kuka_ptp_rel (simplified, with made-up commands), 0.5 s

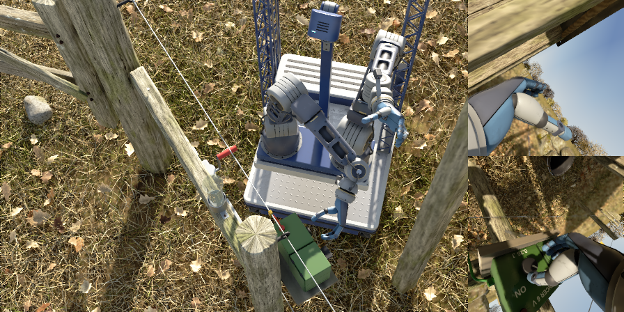R joints -20 12 36 108 -77 64 4, 621 100 892, 60 -76 -25, 62 64 -46, 48, tips 13 9 104, 17 69 105, 3 70 105, -10 70 102. L joints -17 -34 -13 98 83 -20 3, 493 225 1357, 83 -33 45, -33 -94 -8, 81, tips 13 10 103, 18 -89 104, 3 -89 105, -11 -90 102. Torso joints 224. Camera 1373 213 2888, -42 -20 -89, -27 96 -9

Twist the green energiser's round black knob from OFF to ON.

R: PTP_REL {A1 2.81, A2 -0.41, A3 -2.03, A4 2.03, A5 -2.34, A6 -3.71, A7 -1.67}
R: GRIP(48.4)
